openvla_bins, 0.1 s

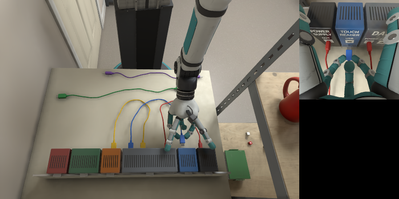R 118 134 712, -1 94 35, -64 -27 72, 90, tips 0 -125 123, 112 -36 129, 10 10 145, 13 -17 93, -13 -7 146. Base. Camera 756, 6 -43 -90

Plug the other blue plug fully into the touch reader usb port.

128 130 126 128 128 128 122 128 128 128 128 128 128 128 128 128 128 128 128 128 128 128 128 128 128
